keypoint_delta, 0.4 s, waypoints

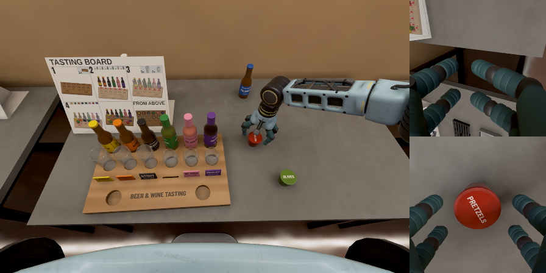R 203 581 384, 0 100 0, -87 0 49, 68, tips 19 -42 131, 19 42 131, -19 42 131, -19 -42 131. L -541 414 152, 0 92 39, 0 39 -92, 12, tips 19 1 128, 19 -27 131, -19 -27 131, -19 0 125. Base. Head 0 57. Camera 1468, 0 84 54, 100 0 0

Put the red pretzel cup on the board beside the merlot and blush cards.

R501533501488500507514500493t500508500i500492500m500492500r500509500 L501500500499501496499498504t499501500i500500500m500500500r500500500 B500501500 E500500
